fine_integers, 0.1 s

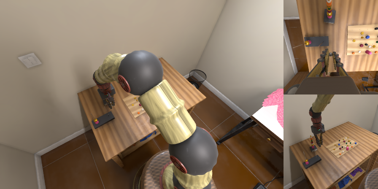R 547 302 206, 0 0 -100, 38 -93 0, 13. Base. Camera 49 182 977, 57 -11 -81, -18 -98 0
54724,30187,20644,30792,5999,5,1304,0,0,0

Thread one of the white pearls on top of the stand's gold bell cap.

53752,35118,22383,30853,6008,-28,377,20,-11,0
